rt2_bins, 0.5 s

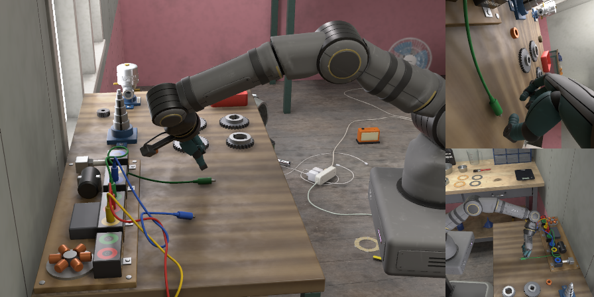R 521 -16 48, -45 -10 -89, 22 -97 0, 16, tips 14 19 91, 14 60 91, 5 36 62. Camera 371 1163 645, 9 -90 -43, -100 -9 0

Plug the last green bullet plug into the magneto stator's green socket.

0 128 128 105 127 130 126 204 128 128 128 128 128 128 128 128 128
